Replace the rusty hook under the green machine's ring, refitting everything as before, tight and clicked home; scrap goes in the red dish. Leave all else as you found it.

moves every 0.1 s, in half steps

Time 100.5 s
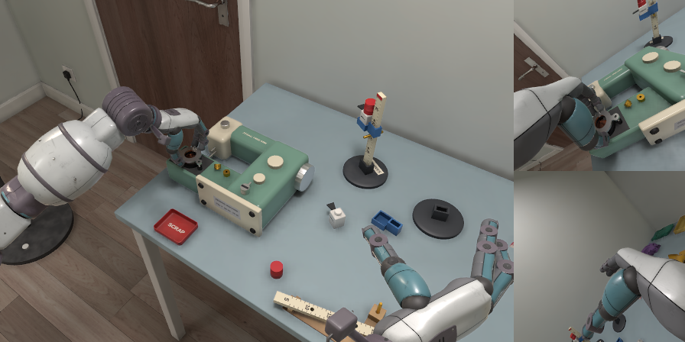C546 R550621333511515598599486491119t521486652i530630654m506630655e583698235 L450705463505600506441508420050t521478653i534407654m509408655e348690371

L503464500
L521456496500506500500e519480512
L542456492500512500500
L569470486500522500500
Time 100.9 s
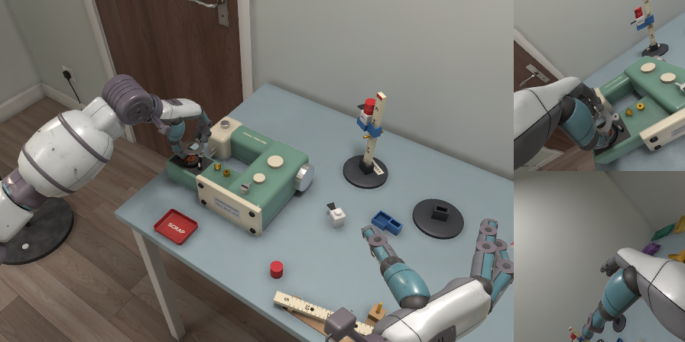C546 R550621333511515598599486491119t521486652i530630654m506630655e583698235 L454696462505600506438508422050t521478653i534407654m509408655e352686373

L589488483500528500500
L603500481500532500500
L603500481500532500500
L603500478500532500500
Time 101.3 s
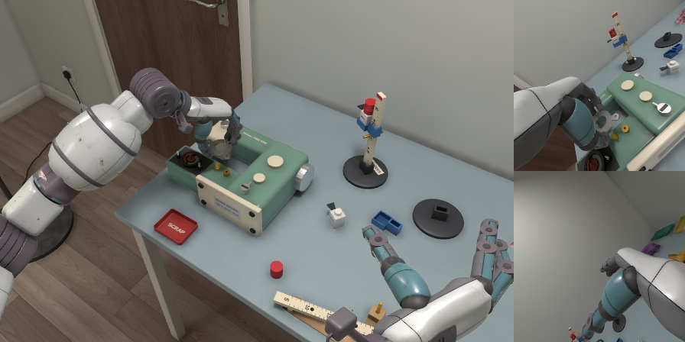C546 R550621333511515598599486491119t521486652i530630654m506630655e583698235 L474695458506600504422507438050t521478653i534407654m509408655e367687377

L602498480501532498500e580490514
L602498480501532498500
L599500480501532498500
L592506480500530500500
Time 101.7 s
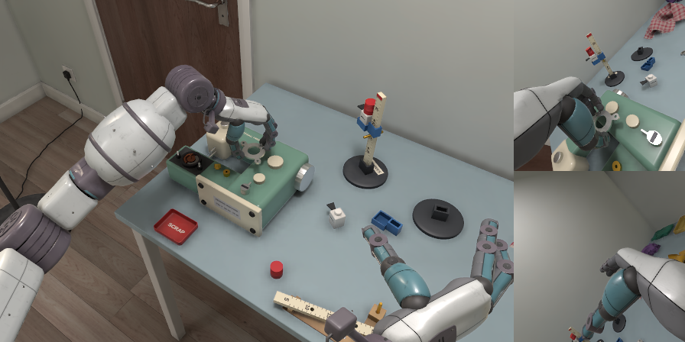C546 R550621333511515598599486491119t521486652i530630654m506630655e583698235 L495695454507600503410508458050t521478653i534407654m509408655e385685379

L577510486500524500500
L547520491500514500500
L518528496
L501524498
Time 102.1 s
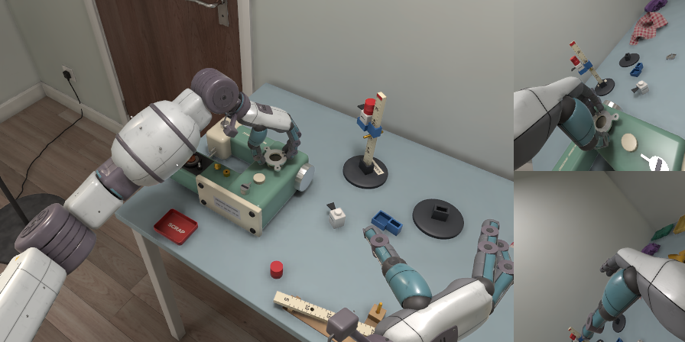C546 R551621333511515598599486491119t521486652i530630654m506630655e583698235 L506699452507600502405507468050t521478653i534407654m509408655e395686379

L500516500500500497500t500489499i499505500m500506499
L500508500t500496500i500502500m500502500
Lt500501500i500499500m500499500
hold
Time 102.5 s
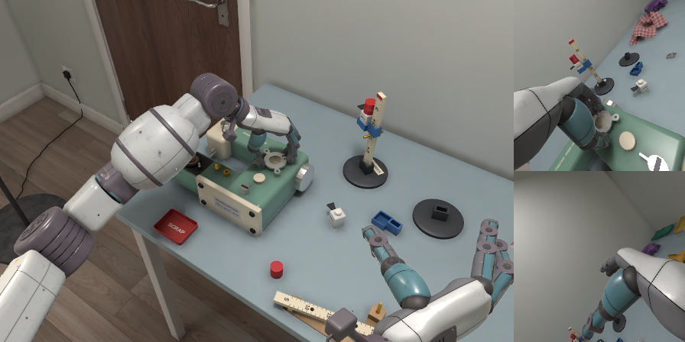C546 R550621333511515598599486491119t521486652i530630654m506630655e583698235 L506701452508600502405508468051t521479653i534407655m509407655e394687378

Li500499500m500499500
Lt500501500i500499500m500499500
Lt500503500i500497500m500497500
Lt500507500i500492500m500491500
Lt500507500i500492500m500491500
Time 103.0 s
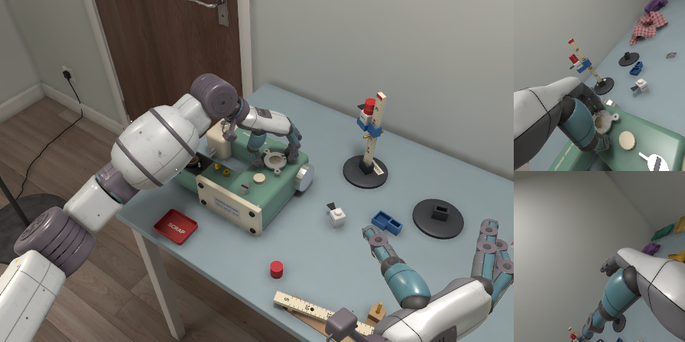C546 R550621333511515598599486491119t521486652i530630654m506630655e583698235 L506701452508600502405508468060t521483653i534402655m509402655e394688378

Lt500504500i500495500m500494500
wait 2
L500498500
L500492500
L500482500
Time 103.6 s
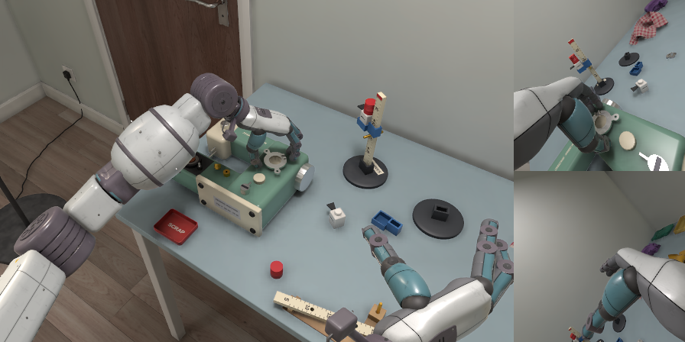C546 R550621333511515598599486491119t521486652i530630654m506630655e583698235 L506701452508600502405508468069t521487653i534398655m509397655e394687378

L500468500
L500460500
L500466500
L500476500
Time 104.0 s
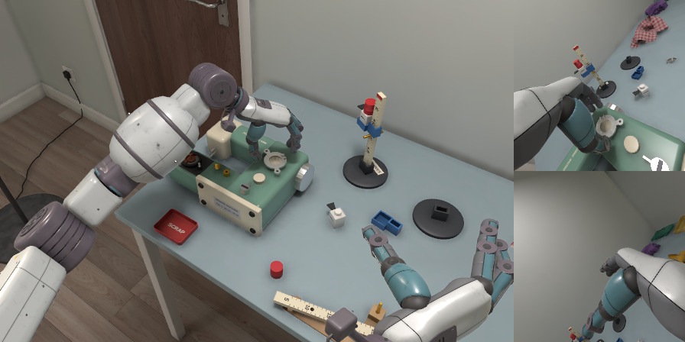C546 R550621333511515598599486491119t521486652i530630654m506630655e583698235 L506694452508600502405508468069t521487653i534398655m509397655e396684379

hold
L502496501
hold
hold
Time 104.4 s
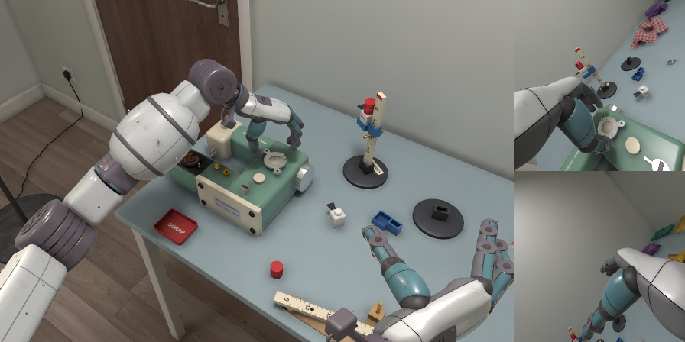C546 R550621333511515598599486491119t521486652i530630654m506630655e583698235 L506692452508600502405508468069t521487653i534398655m509397655e396683379

Li500499500
Lt500503501i498495501m500506498
Lt500511501i495487501m498523487
Lt500520500i491480500m498540466
Lt501522498i492483498m500540452
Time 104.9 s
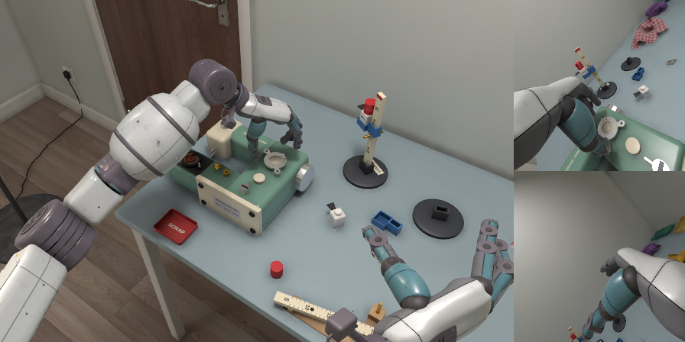C546 R550621333511515598599486491119t521486652i530630654m506630655e583698235 L506692452508600502405508468075t521498654i529383656m507422640e396683379

Lt501516498i493487497m501524455
hold
Lm501502489
Lm500500496
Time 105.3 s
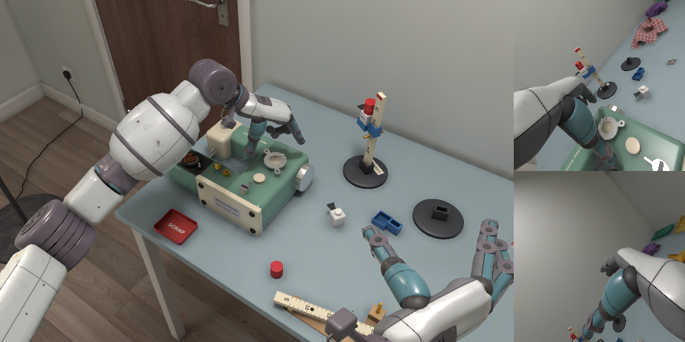C546 R550621333511515598599486491119t521486652i530630654m506630655e583698235 L506692452508600502405508468084t522514652i522372653m508446595e396683379

L500498500
L500484500
L494470501t500493502i500502501
L472468504493504499500t500490501i500505501
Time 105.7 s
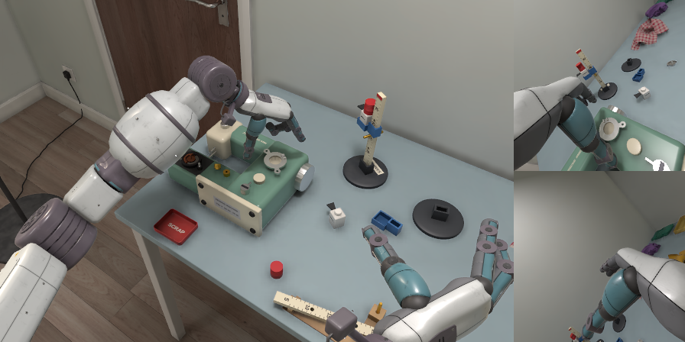C546 R550621333511515598599486491119t521486652i530630654m506630655e583698235 L506689452508600502405508468083t522512652i522372653m508446593e396682380

L445476508483508499500t500487501i500508501e485474506
L419486516474512498500t499489500i499510501
L407496519468516498500t499489500i499510500
L404504519467516497500t500490500i500510500
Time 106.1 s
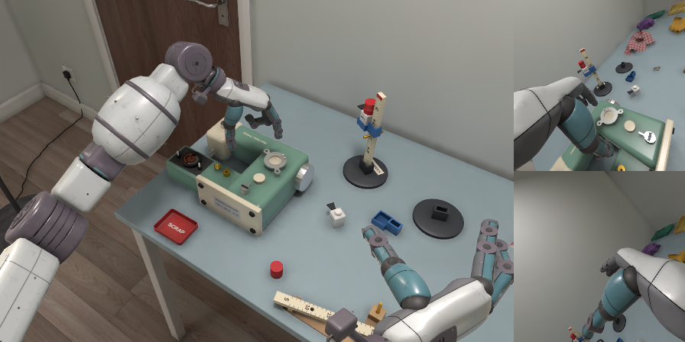C546 R550621333511515598599486491119t521486652i530630654m506630655e583698235 L491686454508599485403505475062t521497653i521384655m508446593e393677380

L411508517466516499500t500489500i500510500
L421516514467516500500t500489500i500510500
L433526511470514500500t500489500i500511500
L445548508483510499500t500490500i500511500
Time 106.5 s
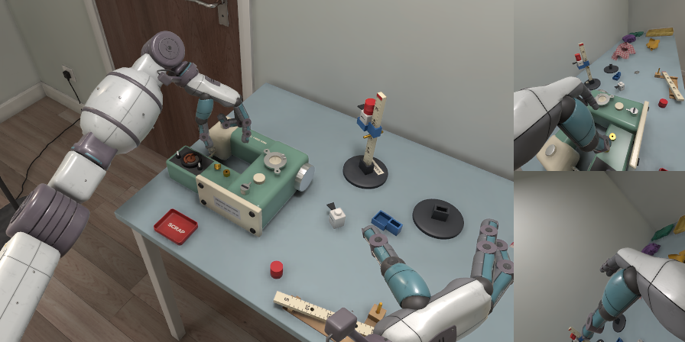C546 R550621333511515598599486491119t521486652i530630654m506630655e583698235 L474689456507593463401502485042t521484653i521398655m508446593e396672381

L458568505t500491500i500511500
L476564502t500492500i501511500
L492544501499500502500t500491500i501511500
L500520500t500491500i500506500
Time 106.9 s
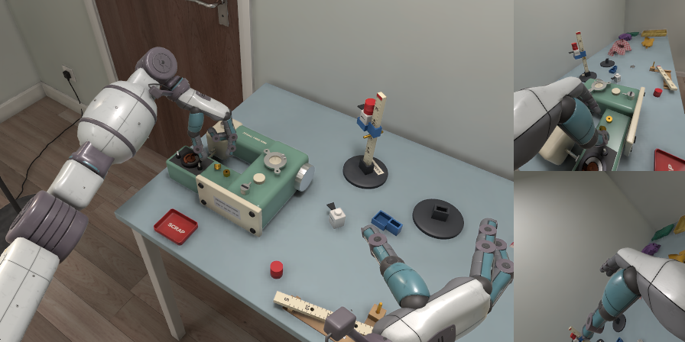C546 R550621333511515598599486491119t521486652i530630654m506630655e583698235 L468700457507591460401502487024t521473653i522411655m508446593e394677380

L503506500t500497500i500506500
Lt500497500
hold
Lt501493498i501507498m500500497
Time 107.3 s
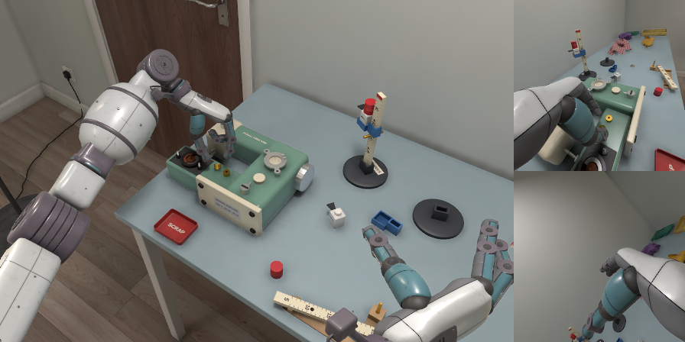C546 R550621333511515598599486491119t521486652i530630654m506630655e583698235 L469701457506591460401501487016t521468653i523417655m508446593e394678380

Lt500498500i500501500m501500500
L500500500m500500501
hold
L500502500
L499512502
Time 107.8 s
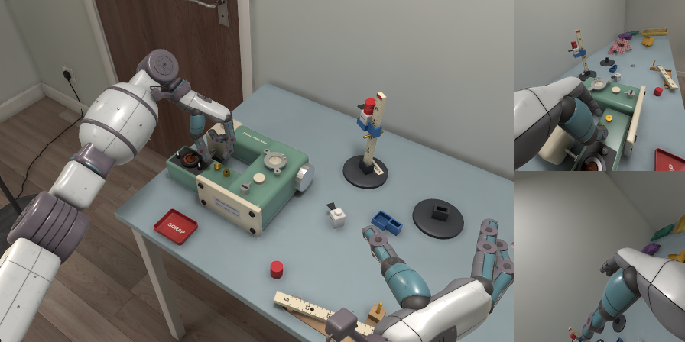C546 R550621333511515598599486491119t521486652i530630654m506630655e583698235 L469701457506591460401501487014t521466653i523418655m508446593e394678380

L499524502
L499530502
L499530502
L499526502
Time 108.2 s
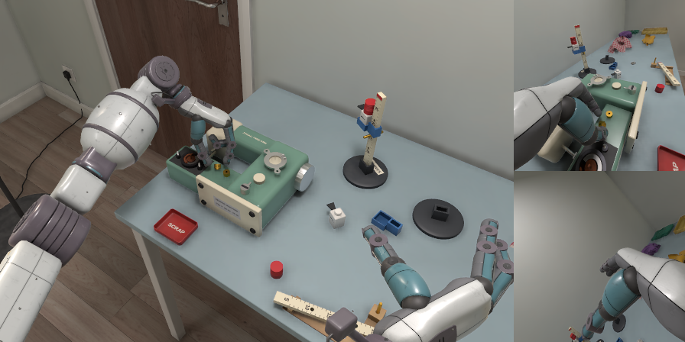C546 R550621333511515598599486491119t521486652i530630654m506630655e583698235 L469706457506591460401501487014t521466653i523418655m508446593e394680380

L499520502
L500510500
hold
Lt500498500i500502500
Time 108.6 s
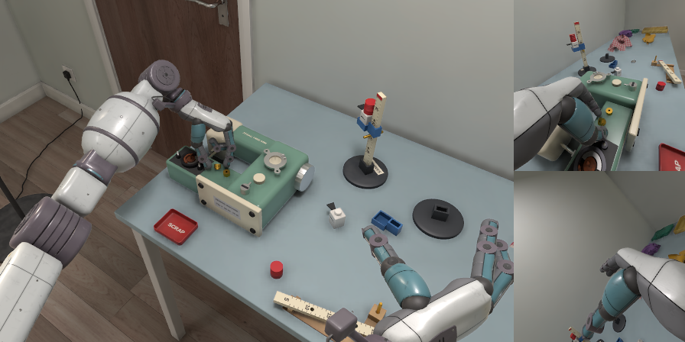C546 R550621333511515598599486491119t521486652i530630654m506630655e583698235 L468709457506591460401501487014t521466653i523418655m508446593e394681380

L500504500t500495500i501506500
hold
Lt500494500i501506500
Lt500494500i501505500
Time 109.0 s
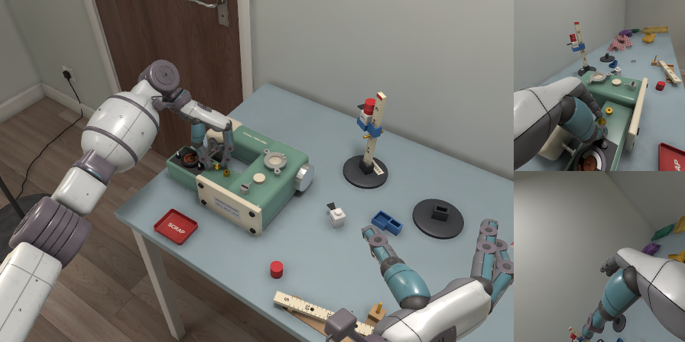C546 R550621333511515598599486491119t521486652i530630654m506630655e583698235 L468709457506591460401501487008t522463654i524424655m508446593e394681380

Lt500493499i501505500
Lt499492499i500506500
Lt500495498i500503499m500500499
Lt500491497i501508497m500500497
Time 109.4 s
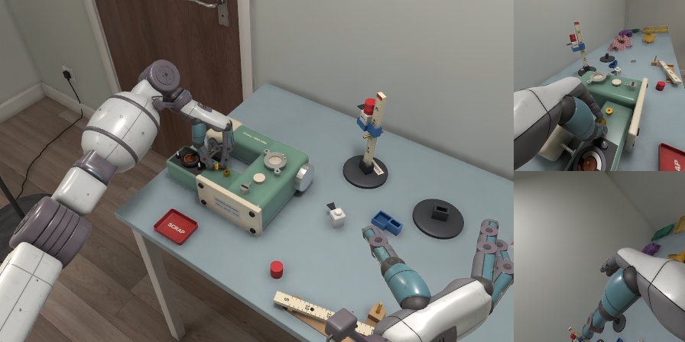C546 R550621333511515598599486491119t521486652i530630654m506630655e583698235 L468709457506591460401501487004t522461654i524426656m508446593e394681380

Lt500487496i502512495m500501496
Li502512496m500500496
Lm500500496
Lm500500496
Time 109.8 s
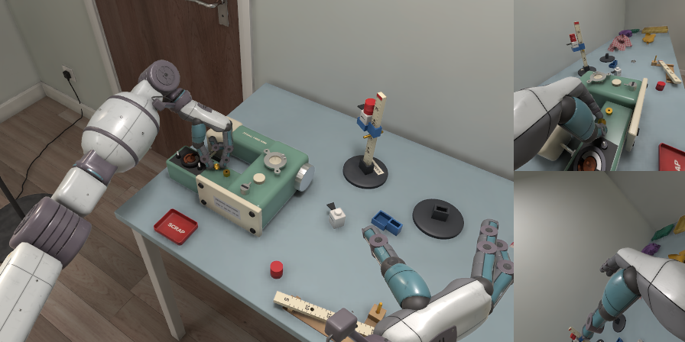C546 R550621333511515598599486491119t521486652i530630654m506630655e583698235 L468709457506591460401501487003t522460653i524428655m508446587e394681380

Lm500500496
Lm500500496
hold
Lm500500496
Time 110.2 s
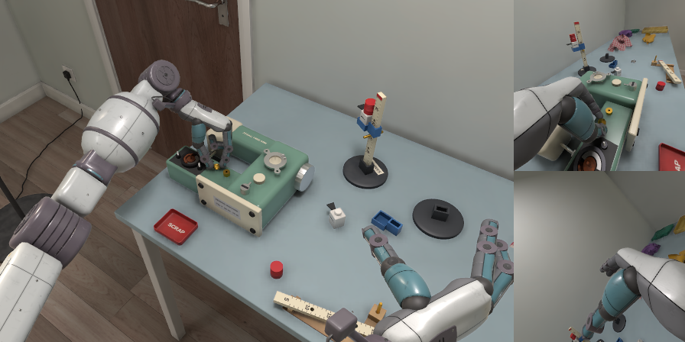C546 R550621333511515598599486491119t521486652i530630654m506630655e583698235 L468709457506591460401501487003t522460653i524428655m508446583e394681380

hold
L500500500m500499497e492496501
L500496500
L501490498508498499500
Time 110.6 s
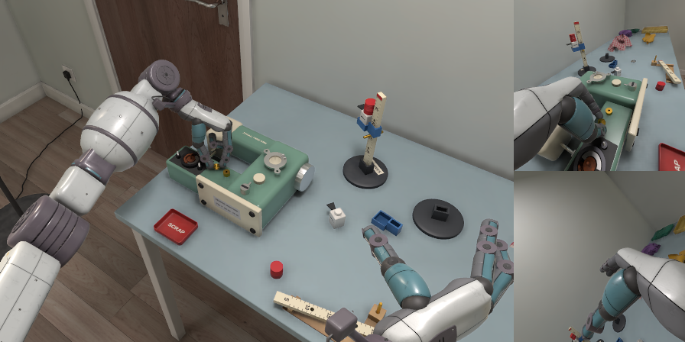C546 R550621333511515598599486491119t521486652i530630654m506630655e583698235 L468709457506591460401501487003t520460653i524428655m508445580e393680380

L501486496518498499500t502491498i501507498m500499499
L498484493528500499500t503492498i501506498
L497486490534500499500t503494499i501505499
L499490489537500498500m500501501
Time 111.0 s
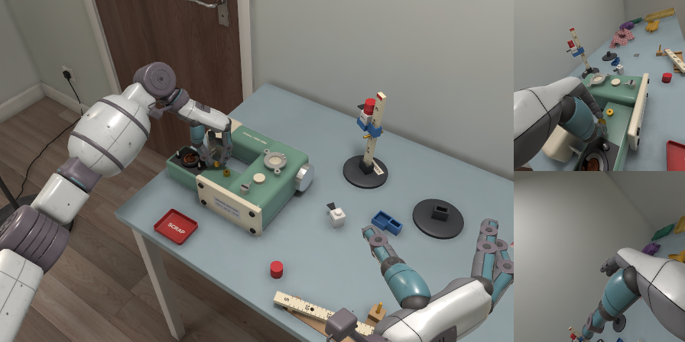C546 R550621333511515598599486491119t521486652i530630654m506630655e583698235 L468706456506598481401504487004t522460653i524426655m508444579e382686379

L500496487537500498500m500501502
L501496488537502498500t500494499
L499498489538502499500
L499502489538500499500i500506498
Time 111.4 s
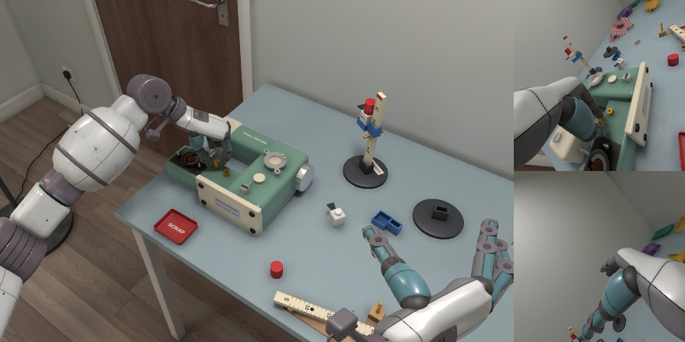C546 R550621333511515598599486491119t521486652i530630654m506630655e583698235 L468705455506599508401507490004t521460654i525426655m508445581e368692376

L499506489537500498500t501494498m500500501
L500508490532500497500
L499508492530500498500
L501510493522500497500
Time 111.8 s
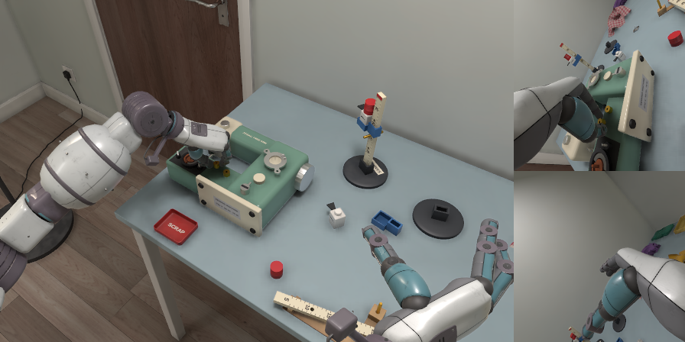C546 R550621333511515598599486491119t521486652i530630654m506630655e583698235 L468707454508595531401511491004t521460653i524426655m508445582e358696372

L499508494516502499500
L500506497508502499500
L500504500503500500500
hold
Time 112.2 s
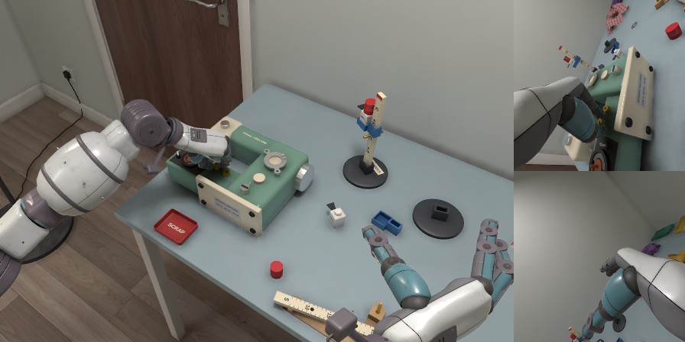C546 R550621333511515598599486491119t521486652i530630654m506630655e583698235 L468708454508593536401512492004t521460653i524426655m508445582e354698371

hold
hold
L500504500
L500506500t501496499i500504499
L500506500t500499500i500502500
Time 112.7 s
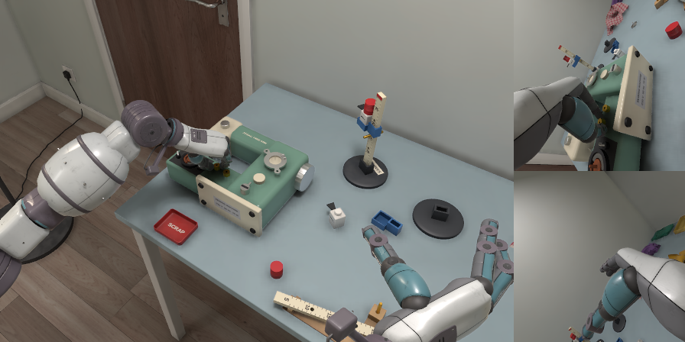C546 R550621333511515598599486491119t521486652i530630654m506630655e583698235 L468708454508593536401512492004t521460653i524426655m508445582e354698371

Lt500501500i500499500
hold
Lt500501500i500499499
Lt500502500
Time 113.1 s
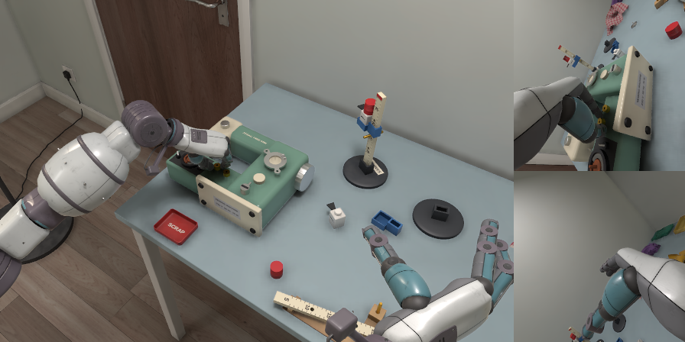C546 R550621333511515598599486491119t521486652i530630654m506630655e583698235 L468709454508593536401512492005t521460653i524424655m508445582e355698371

Lt500504500i499497500
Lt501508500i499493500m500500503
Lt501509500m500502505
Li500497500m500500504
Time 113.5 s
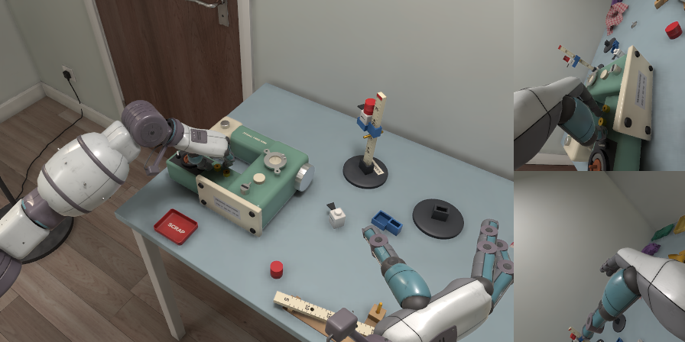C546 R550621333511515598599486491119t521486652i530630654m506630655e583698235 L468709454508593536401512492013t521466653i523418655m509446586e355698371

Lt501506501m500500503
Lt501505501m500500503
Lm500500503
Lm500500503
Lm500500503
Lt502503501m500500503
hold
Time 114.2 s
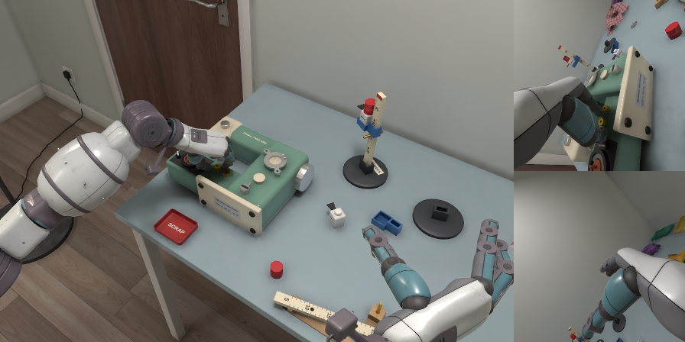C546 R550621333511515598599486491119t521486652i530630654m506630655e583698235 L468708454508593536401512492015t521467653i523418655m509446591e355698371

L499500502m500500502
L499488502
L499472502t501500501i500502500e499482504
L489460507494496498500t499494500i500506500
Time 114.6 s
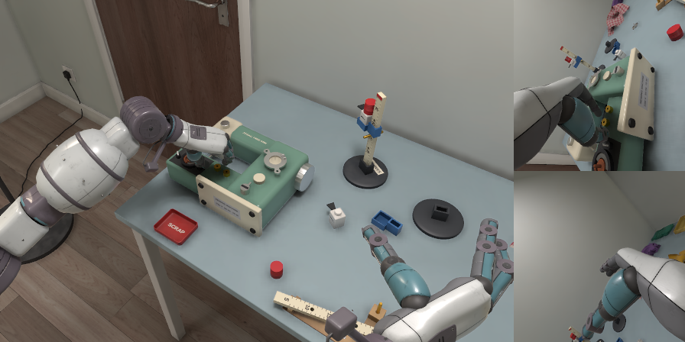C546 R550621333511515598599486491119t521486652i530630654m506630655e583698235 L468706454508593536401512492017t522470654i523419655m509446593e355696371

L480460512486492495500t499493500
L479476514479488491500t499493500
L482488517475484490500t500496499i501503499m500500499
L482496517470482490500t500493498i501506498m500500497
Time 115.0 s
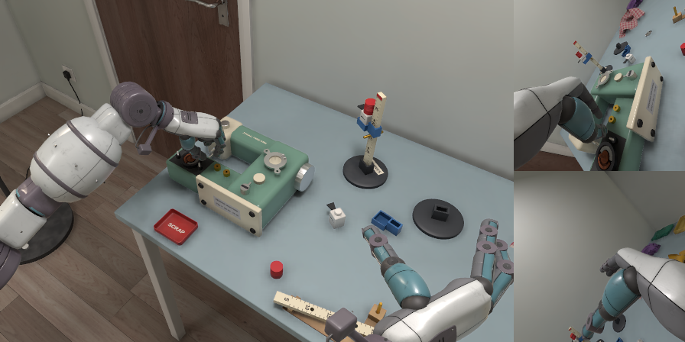C546 R550621333511515598599486491119t521486652i530630654m506630655e583698235 L464700456510597524403515482006t522461654i524424655m509446593e356693372

L481494518471482488500t500498500i500499500m500499500
L475496519471482488500i499498501m500500501
L474496520471482488500
L474498520470482490500t500501500
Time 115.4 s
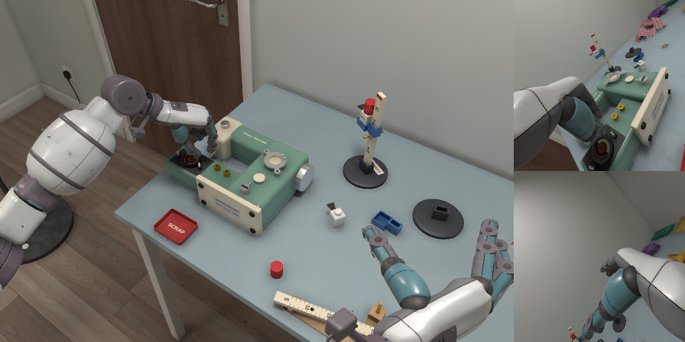C546 R550621333511515598599486491119t521486652i530630654m506630655e583698235 L460700459517598505407518467004t521459654i524424655m509446593e357693373

L474498520470482490500
L474500518471482488500
L472500519471482488500
L472500519471482488500
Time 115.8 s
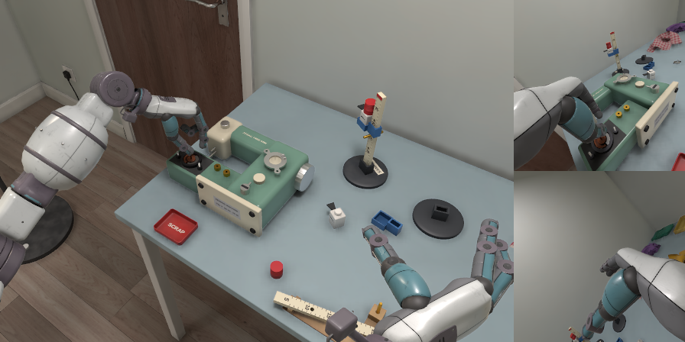C546 R550621333511515598599486491119t521486652i530630654m506630655e583698235 L454699463527595484415516450004t521460653i524424655m509446593e358693373

L475500519470482490500
L474502518470482490500
L472500519471482488500
L472502519471482488500
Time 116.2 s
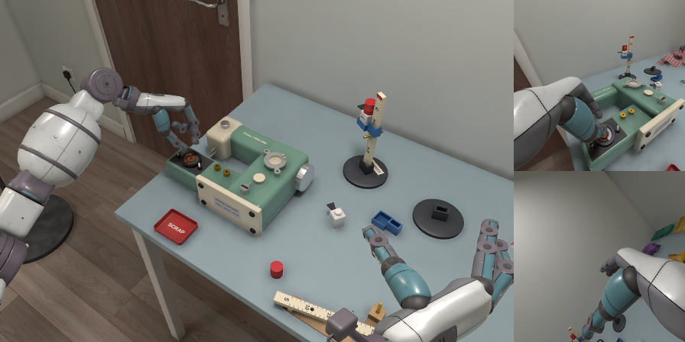C546 R550621333511515598599486491119t521486652i530630654m506630655e583698235 L449699466538587469424511436004t521460653i524424655m509446593e359692373

L472502519470482490500
L472502519470482490500
L472502516473482489500e495494504
L473502515473484489500
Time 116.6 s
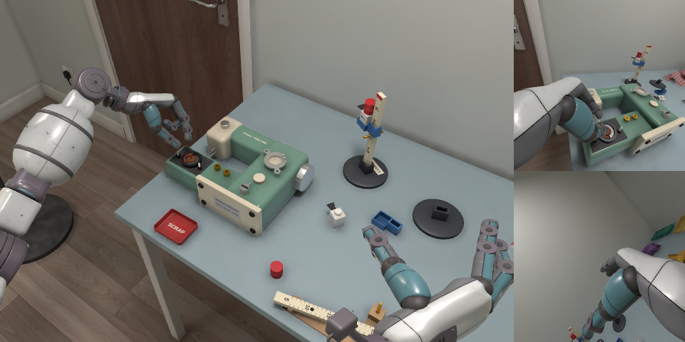C546 R551621333511515598599486491119t521486652i530630654m506630655e583698235 L445699469548577458432503427004t521460653i524424655m509446593e359692374

L476500514475486490500
L484500511481488492500
L489502507488492496500
hold
